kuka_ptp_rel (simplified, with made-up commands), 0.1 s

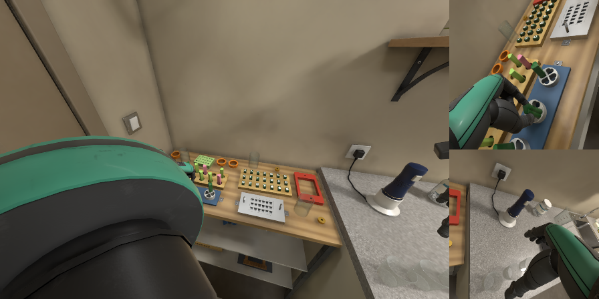R joints 83 36 -75 96 -126 81 -122, 562 -92 300, 0 0 -100, 100 0 0, 96, tips 15 -12 123, 21 106 124, 4 106 125, -13 107 122, -28 104 102. L joints -28 20 57 108 60 -79 -43, 232 551 84, -2 -1 -100, -100 4 2, 7, tips 15 -30 125, 16 -60 126, 7 -44 66, -10 -41 59, -22 -41 54. Torso joints 414. Base. Head 51 34. Camera 59 69 612, 52 64 -57, 78 -63 -1

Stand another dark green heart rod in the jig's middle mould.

L: GRIP(8.8)
L: SET_index({index_x -0.1, index_y -0.9, index_z -0.3})
